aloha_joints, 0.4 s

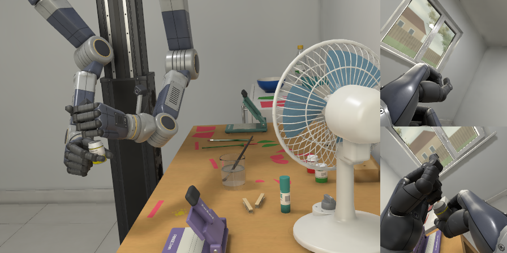R joints -95 31 116 51 114 -47 -87, 468 96 171, 47 87 -17, 88 -44 18, 2, tips 22 33 123, 17 53 122, 7 46 60, -10 43 56, -22 42 51. L joints -30 -3 25 63 135 -61 -77, 448 13 260, 21 -98 -4, -84 -15 -53, 0, tips 35 -61 106, 20 -37 71, 6 -41 65, -10 -38 58, -22 -38 55. Torso joints 757. Camera 1439 460 462, -96 -16 -22, -15 99 -8
[-0.523, -0.050, 0.438, 1.095, 2.353, -1.073, -1.338, 0.00, 0.035, -0.061, 0.106, 0.020, -0.037, 0.071, 0.006, -0.041, 0.065, -0.010, -0.038, 0.058, -0.022, -0.038, 0.055, -1.650, 0.541, 2.022, 0.895, 1.981, -0.813, -1.510, 0.02, 0.022, 0.033, 0.123, 0.017, 0.053, 0.122, 0.007, 0.046, 0.060, -0.010, 0.043, 0.056, -0.022, 0.042, 0.051, 0.757]

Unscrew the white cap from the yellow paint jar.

[-0.523, -0.050, 0.438, 1.095, 2.354, -1.073, -1.338, 0.72, 0.017, 0.011, 0.124, 0.016, -0.105, 0.124, 0.006, -0.043, 0.074, -0.010, -0.040, 0.065, -0.021, -0.038, 0.058, -1.650, 0.540, 2.022, 0.895, 1.981, -0.813, -1.510, 0.00, 0.019, 0.061, 0.110, 0.021, 0.030, 0.111, 0.007, 0.045, 0.062, -0.010, 0.043, 0.056, -0.021, 0.041, 0.051, 0.757]
